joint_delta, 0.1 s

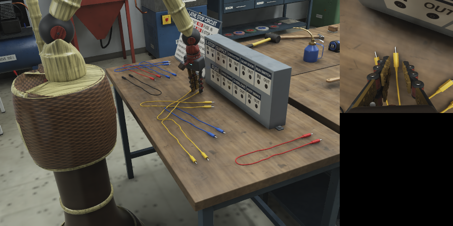R joints 1 30 38 86 26 18 -46, 631 30 35, 16 14 -98, 37 -93 -7, 25. Torso joints 353. Base. Camera -33 -1325 716, 31 82 -47, 92 -38 -7

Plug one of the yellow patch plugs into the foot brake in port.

R500504503496504497496500 B500500500
